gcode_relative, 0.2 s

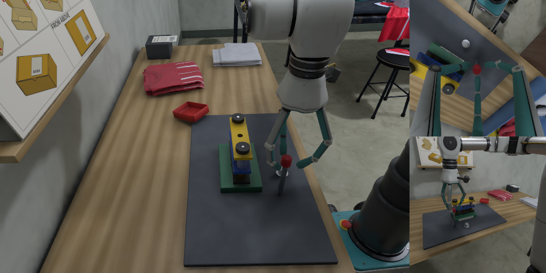R 435 80 131, 0 0 -100, 0 100 0, 38, tips 0 -25 199, 22 13 199, -22 13 199. Camera 625 473 542, -4 -77 -64, -100 8 -4

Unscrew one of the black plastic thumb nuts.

G91 G1 X0.6 Y0.5 Z5.4 A0.0 B0.0 C0.0 S39.3
M100 (index) 0.3 0.5 1.0
M100 (middle) -0.1 0.4 1.0
